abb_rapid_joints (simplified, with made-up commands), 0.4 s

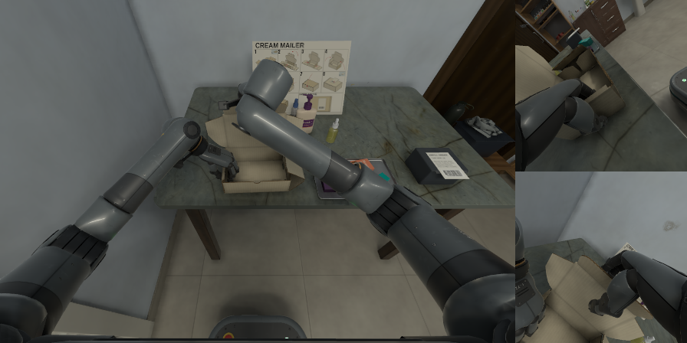R joints 51 22 -43 102 16 -82 49, 641 29 977, 24 5 -97, 95 21 25, 45, tips 17 16 124, 26 78 125, 6 78 124, -15 78 121. L joints 33 33 -27 90 75 -81 -52, 571 116 769, -2 -1 -100, -6 100 -1, 6, tips 16 -41 122, 25 -63 124, 6 -65 124, -14 -64 121. Torso joints 581. Base. Head 0 50. Camera 127 0 1332, 64 0 -77, 0 -100 0
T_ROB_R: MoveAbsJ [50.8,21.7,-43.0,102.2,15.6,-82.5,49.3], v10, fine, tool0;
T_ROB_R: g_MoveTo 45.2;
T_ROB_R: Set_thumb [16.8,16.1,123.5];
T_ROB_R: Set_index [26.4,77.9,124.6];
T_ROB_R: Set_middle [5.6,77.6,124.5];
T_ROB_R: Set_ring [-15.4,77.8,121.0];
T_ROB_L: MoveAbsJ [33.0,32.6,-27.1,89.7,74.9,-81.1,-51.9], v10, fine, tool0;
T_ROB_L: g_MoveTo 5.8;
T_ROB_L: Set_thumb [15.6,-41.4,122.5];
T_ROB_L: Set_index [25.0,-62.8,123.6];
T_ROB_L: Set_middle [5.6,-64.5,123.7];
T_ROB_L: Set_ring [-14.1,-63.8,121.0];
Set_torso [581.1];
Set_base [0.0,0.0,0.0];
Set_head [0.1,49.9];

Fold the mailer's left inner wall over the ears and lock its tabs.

T_ROB_R: MoveAbsJ [48.7,22.1,-43.3,106.9,14.4,-85.3,50.2], v60, fine, tool0;
T_ROB_R: g_MoveTo 44.5;
T_ROB_R: Set_thumb [16.9,16.4,123.5];
T_ROB_R: Set_index [26.1,77.4,124.5];
T_ROB_R: Set_middle [5.6,77.3,124.2];
T_ROB_R: Set_ring [-15.6,78.1,120.9];
T_ROB_L: MoveAbsJ [32.9,32.6,-27.2,89.5,74.8,-81.0,-52.1], v10, fine, tool0;
T_ROB_L: g_MoveTo 0.0;
T_ROB_L: Set_thumb [15.9,-46.7,120.6];
T_ROB_L: Set_index [24.8,-57.8,122.4];
T_ROB_L: Set_middle [5.6,-63.6,123.4];
T_ROB_L: Set_ring [-14.1,-60.9,120.1];
Set_head [0.1,49.8];
